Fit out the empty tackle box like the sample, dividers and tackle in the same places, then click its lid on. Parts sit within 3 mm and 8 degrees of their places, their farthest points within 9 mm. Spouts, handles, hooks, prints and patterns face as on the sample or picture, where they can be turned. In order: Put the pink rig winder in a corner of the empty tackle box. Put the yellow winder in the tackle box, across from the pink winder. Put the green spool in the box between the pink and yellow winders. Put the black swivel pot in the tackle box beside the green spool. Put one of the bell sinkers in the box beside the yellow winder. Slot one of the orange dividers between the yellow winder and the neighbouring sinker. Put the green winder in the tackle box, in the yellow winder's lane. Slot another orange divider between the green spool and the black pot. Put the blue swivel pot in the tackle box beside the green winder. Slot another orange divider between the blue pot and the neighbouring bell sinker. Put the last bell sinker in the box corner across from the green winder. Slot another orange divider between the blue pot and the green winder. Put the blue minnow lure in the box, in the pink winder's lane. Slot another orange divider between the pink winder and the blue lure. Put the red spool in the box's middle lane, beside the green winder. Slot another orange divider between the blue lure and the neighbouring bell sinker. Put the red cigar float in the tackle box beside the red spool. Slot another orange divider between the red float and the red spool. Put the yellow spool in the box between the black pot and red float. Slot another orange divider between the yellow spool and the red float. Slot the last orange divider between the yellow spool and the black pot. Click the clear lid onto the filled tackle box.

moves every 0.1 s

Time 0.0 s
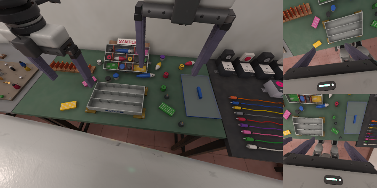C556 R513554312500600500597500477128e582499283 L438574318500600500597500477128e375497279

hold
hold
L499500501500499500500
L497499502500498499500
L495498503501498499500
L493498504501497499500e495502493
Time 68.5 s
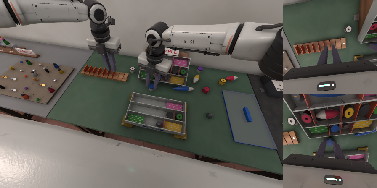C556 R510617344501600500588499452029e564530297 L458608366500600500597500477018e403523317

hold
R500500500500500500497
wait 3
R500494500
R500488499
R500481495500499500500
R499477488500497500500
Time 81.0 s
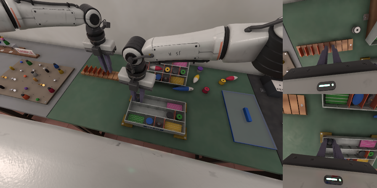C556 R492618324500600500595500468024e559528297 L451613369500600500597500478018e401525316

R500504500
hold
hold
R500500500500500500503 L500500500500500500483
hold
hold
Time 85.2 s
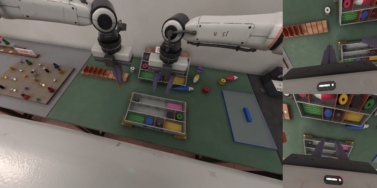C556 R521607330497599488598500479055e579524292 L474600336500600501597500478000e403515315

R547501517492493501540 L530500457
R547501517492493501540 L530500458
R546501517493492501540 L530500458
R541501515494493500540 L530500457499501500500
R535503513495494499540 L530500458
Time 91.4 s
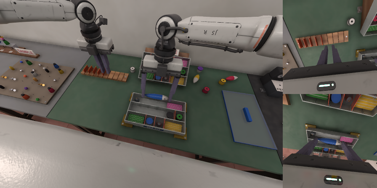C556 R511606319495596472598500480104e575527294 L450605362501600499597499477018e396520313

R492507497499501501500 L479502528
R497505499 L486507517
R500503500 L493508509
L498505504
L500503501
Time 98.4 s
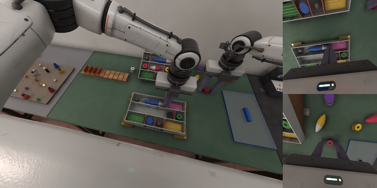C556 R579620339500600501597500477045e609531273 L525614317500600500597500477000e455520322

L499504499
L499501499
L499500499
hold
R499499500500500500481 L500499499500500500513
hold
R500500500
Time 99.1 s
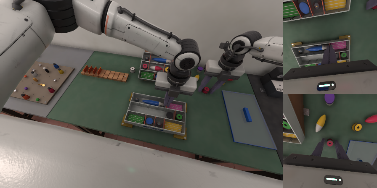C556 R579620339500600500597500477045e609531273 L525614316500600500597500477000e455520321

hold
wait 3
R500500500500500500497
hold
hold
R500494500 L500493500
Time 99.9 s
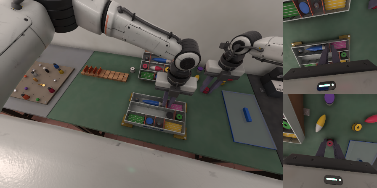C556 R579620339500600500597500477029e609531273 L525614316500600500597500477014e455520321

R499488500 L498485501
R495481499 L489481506
R489477496 L479482513500500500504
R475477492 L467489520e466492503
R461481488e492486506 L458496525e459494502
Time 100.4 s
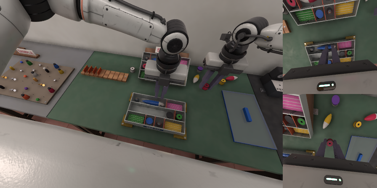C556 R570609336500600501597500477029e609526273 L513605323500600500597500477014e444515322

R454487487e487487511 L454499528e457498501
R452493486 L454500528e457501499
R451497485 L455501528e460503497
R451499485 L455500528e462501494
R451500485 L454500528e463501492
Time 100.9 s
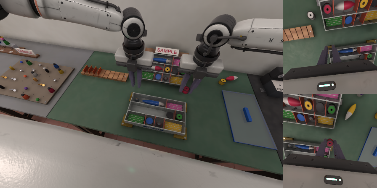C556 R543606328501600501597500477029e600521280 L488605339501600500597499477018e420515321

R451500485 L454500528e465503491
R451500486 L454500528e470504491
R451500486 L454501528e472504490
R452500485 L455500528
R452500485 L455500527
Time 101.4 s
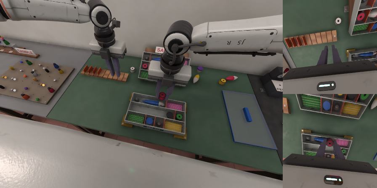C556 R516606320501600500597500477029e584520290 L462605355501600500597499477018e403517316

R452500485 L454500527
R452500486 L455500528
R456501487 L459501526e489503494
R463502489 L465502522e493502496
R475505492 L476504515e496503498
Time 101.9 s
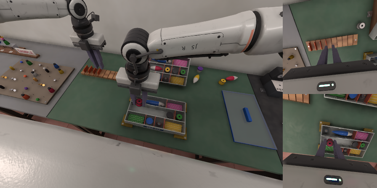C556 R492607313501600500597500477029e564521296 L440606369500600500597499477018e395521312

R486508495 L486508508
R494507498 L494507504
L498504502
R500501501
hold
hold
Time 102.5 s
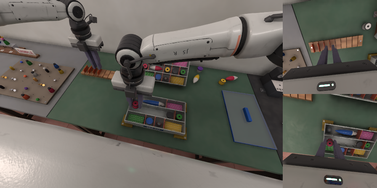C556 R490609313500600500597500477029e561523296 L438608370500600500597500477018e394522312

hold
R500504500 L501503500
R500508500 L502506500
R500513500 L501509500
R500516500 L501510500
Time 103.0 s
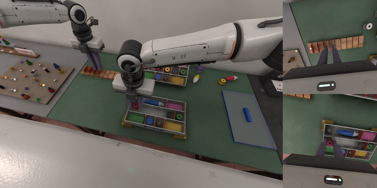C556 R490613313500600500597500477029e561525297 L438611370500600500597500477018e394523312

R500516500 L500508500
R500514500 L500505500
R500510500
R500505500
hold
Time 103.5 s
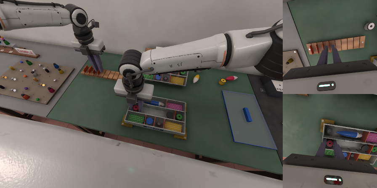C556 R490619313500600500597500477029e560528297 L438613370500600500597500477018e395524313

hold
R500500500500500500503 L500500500500500500483
hold
hold
hold
hold
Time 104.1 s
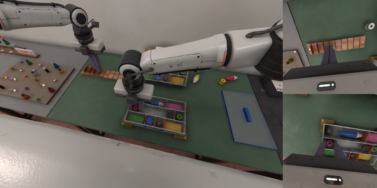C556 R490619313500600500597500477032e560528297 L438613370500600500597500477001e395524313

hold
hold
hold
R500495500 L500493500
R500489500 L501484499
R500480500 L507477495
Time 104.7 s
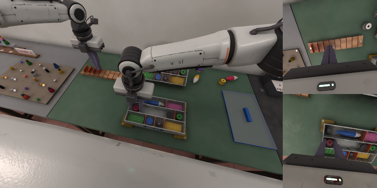C556 R490616313500600500597500477032e560527297 L439609370500600500597500477000e394523312

R503474501499502500500 L514476489
R516473506498510500500 L525480480e501487498
R531477511498519501540 L535486472e506487501
R543486515498525501540e538489491 L540493468e509490503
R548496517497529501540e540494489 L540498467e513493506
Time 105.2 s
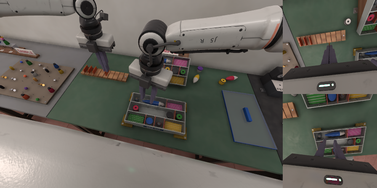C556 R505604318498600498585500448032e572520294 L456601356500600501597501477000e396517312

R549500518497530502540e540499487 L540500468e515494507
R550501518497530502537 L541500468e518493508
R550500517498530502500 L542500467
R550500517498529502500 L541500467
R550500518498529503500 L540500468499501499500
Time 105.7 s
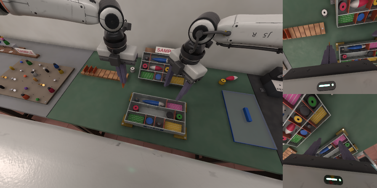C556 R533604328491599496542500409075e594521285 L478600337500600501597501477000e407513317

R550500518499530503500 L540500468e530494509
R550500518500530502500 L537501471e532494508
R550500518500529502500 L531502475e528496506
R550500518500529503500 L521505482
R549500518500529503500 L512508490
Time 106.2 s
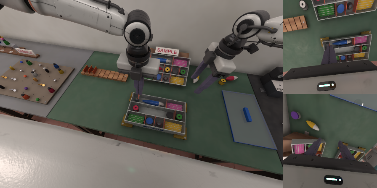C556 R559604337484599501491500400075e608523273 L494602325500600500597500476000e423511321

R549500518501530503500 L506507496
R550500518501530502500 L502504499
R550500517501529502500e510499487
R549501518502529502500
R550500518503530502500
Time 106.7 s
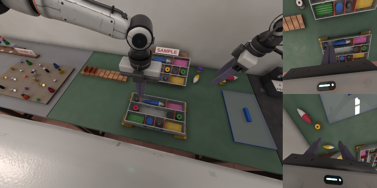C556 R589604347483597514433499425075e615524266 L496604323500600500597500476000e424512321

R550500518503530502500
R550500518503530501500
R548501518503529501500
R544505516503526501500
R537509514503522500500
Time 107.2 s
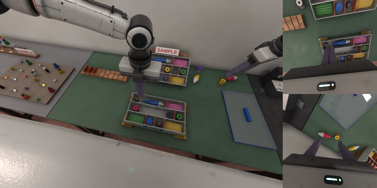C556 R616606356491596527404499471075e616527264 L496604323500600500597500476000e424512321

R524512509502515499500
R512513505501508499500
R505509502
R501505500
R499501500500500500500
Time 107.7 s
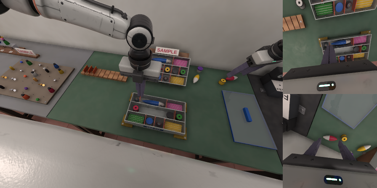C556 R621611358495596529402500482075e615530266 L496604323500600500597500476000e424512321

hold
R500500500
hold
R500501500
R499505501500502500500 L499503500
R499511502500503500500 L499506500500499500500
R500516501500502500500 L500508500
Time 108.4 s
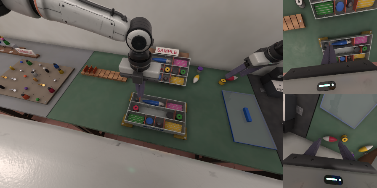C556 R621614359495596529401500485075e615531267 L495606323500600500597500477000e424513321

R500517500 L500510500
R500514500 L500514500
R500509501 L500518500
R500504500 L500518500
L500516500
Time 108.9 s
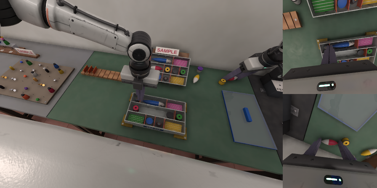C556 R621619359495596529401500485075e614534268 L495614323500600500597500477001e426517323

L500510500
hold
L500504500
L500501500
L500500500
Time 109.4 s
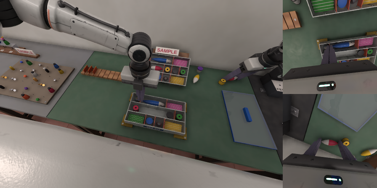C556 R621619358495596529401500485075e614534267 L495614324500600500597500477000e426518323

hold
R500499500500500500491 L500500500500500500513
hold
hold
hold
hold
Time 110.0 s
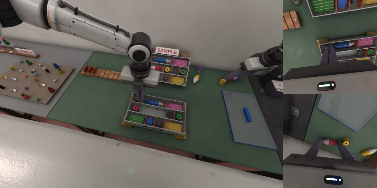C556 R621619358495596529401500485068e614534267 L495614323500600500597500477014e426518323

hold
hold
hold
R500495500 L500492500
R499488500 L499484501e497489497
R495481498500496500500 L492482506
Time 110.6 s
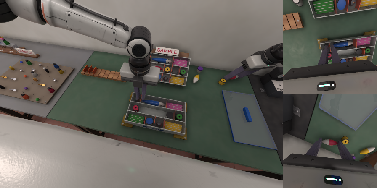C556 R620616358495596529401500484068e615533267 L495609324500600500597500477014e425515322

R489477496500491500500e504485492 L483484512500500500504
R476477490500483500500 L473489520
R464480484500475500500 L465495526
R457487481500470500500 L461499528
R455493480500469501500 L460500529e472502490
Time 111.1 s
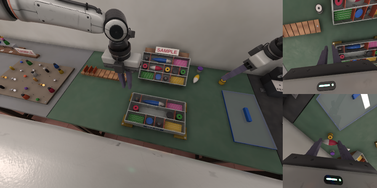C556 R603606351484596525417501444068e618527261 L478605337501600500597499477018e410515318

R454497480499468501500 L460501529500500501500
R453499479499468500500 L461500529
R452501479500468500500 L461501529
R453500480500468501500 L462500529
R454500480499469501500e493499511 L461500529e486503492
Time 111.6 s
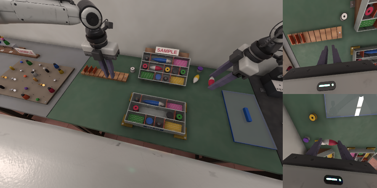C556 R577605340473596511465501406068e618527261 L456605353500600499597499477018e397518313

R454501480499469501500e490498514 L461500529e488502493
R454500479499468500500 L462499529e490504494
R454500479500468500500 L462500528e493504496
R454500480500469501500 L465501525
R454500480499469501500 L471502521
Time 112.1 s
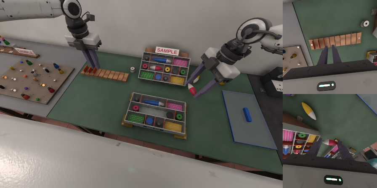C556 R551605328472596493526500403068e612527270 L435606369500600499597499477018e392520310

R454500479499469500500 L481506515
R454500480500469500500 L490508509
R454500480500469501500 L496506504
R453500480500469501500e466498525 L499503501
R454500479500469500500e463498524
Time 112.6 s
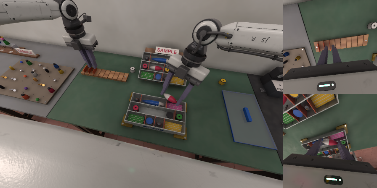C556 R524605317481596478577500436068e596527284 L431608372500600500597500477018e392522311

R455500480500469500500
R459501482500472500500
R465502485500477501500
R476505490500484501500
R487507494500490500500
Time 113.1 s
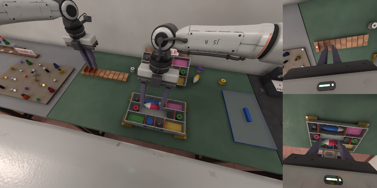C556 R507606310492596472596500473068e577529293 L431608372500600500597500477018e392522311

R495506497
R499504500
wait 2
R500500500500500500500
hold
R500501500 L500501500
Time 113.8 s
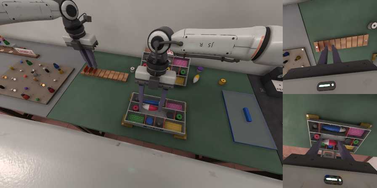C556 R505608309493596471597500477068e575530294 L431608372500600500597500477018e392522311

R500504500 L500504499
R500507500 L500507499
R499512500 L500509500
R499516500 L500510500
R500517500 L500508500
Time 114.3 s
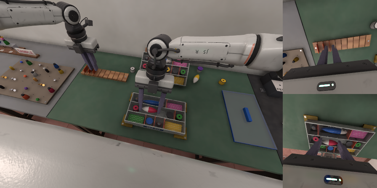C556 R505614309493596471597500477068e575533294 L431613372500600500597500477018e392524311

R501514501 L500505500
R500509500
R499505500
R498502501
R497500501
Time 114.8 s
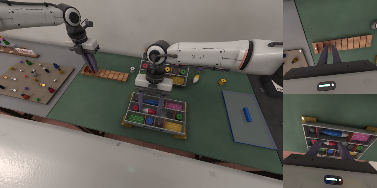C556 R504618309493596471597500477068e574535295 L431613372500600500597500477018e392525311

R495500501
R494500501
R495500501
R497500501
hold
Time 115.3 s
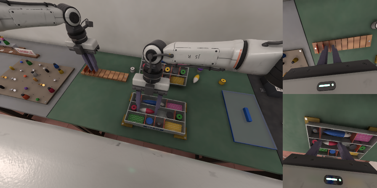C556 R502618310493596471597500477068e572536295 L431613372500600500597500477018e392525311

R501500500
hold
hold
R500500500500499500503 L500500500500500500483
hold
hold
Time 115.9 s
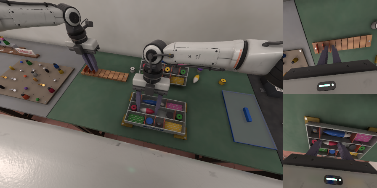C556 R502618310493596471597500478068e572536295 L431613372500600500597500477007e392525311

hold
hold
hold
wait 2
R500495500 L500492500
R500489500 L501484499
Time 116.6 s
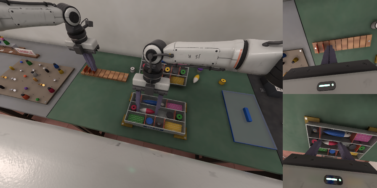C556 R502617309493596471597500478071e572535295 L431612372500600500597500477000e392524311

R500480500 L506478494
R503474501500501500500e504482499 L513476488e497486495
R517478507502502500500 L523480478e498486496
R533486513503502499475 L533487469e499489497
R543494518503503499500 L537493465e501493499
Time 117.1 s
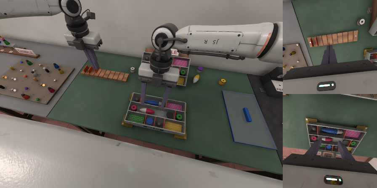C556 R510607313493596474597500475071e578528293 L441602362500600500597500477000e391518309

R546499519503503499500 L538498464e505494502
R547500520503503499500 L538500464e508493504
R547500520504503498500 L538500464e511493506
R547501520504504498500 L538500464e515494508
R547500519504504498500 L538500464e519494510
